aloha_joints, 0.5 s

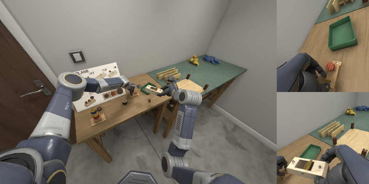R joints -26 32 25 108 2 -84 41, 573 -88 204, 31 62 -72, 89 -45 -1, 32, tips 17 25 124, 24 71 125, 7 72 125, -10 43 56, -22 41 51. L joints 15 90 -124 48 91 -31 35, 709 128 47, 1 1 -100, -99 17 -1, 6, tips 15 -32 124, 16 -61 126, 7 -44 74, -10 -41 66, -21 -39 59. Torso joints 619. Base. Head 6 43. Camera 118 9 626, 72 8 -69, 11 -99 0
[0.261, 1.566, -2.160, 0.845, 1.583, -0.549, 0.606, 0.06, 0.015, -0.032, 0.124, 0.016, -0.061, 0.126, 0.007, -0.044, 0.074, -0.010, -0.041, 0.066, -0.021, -0.039, 0.059, -0.459, 0.562, 0.438, 1.878, 0.028, -1.465, 0.719, 0.33, 0.017, 0.025, 0.124, 0.024, 0.071, 0.125, 0.007, 0.072, 0.125, -0.010, 0.043, 0.056, -0.022, 0.041, 0.051, 0.619, 0.000, 0.000, 0.000, 0.106, 0.751]

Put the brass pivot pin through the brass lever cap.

[0.259, 1.563, -2.161, 0.842, 1.582, -0.547, 0.606, 0.00, 0.014, -0.040, 0.125, 0.016, -0.051, 0.126, 0.007, -0.044, 0.074, -0.010, -0.041, 0.066, -0.021, -0.039, 0.060, -0.458, 0.562, 0.438, 1.879, 0.030, -1.465, 0.719, 0.18, 0.020, 0.062, 0.108, 0.022, 0.053, 0.120, 0.006, 0.056, 0.119, -0.011, 0.043, 0.056, -0.021, 0.041, 0.052, 0.619, 0.000, 0.000, 0.000, 0.104, 0.751]
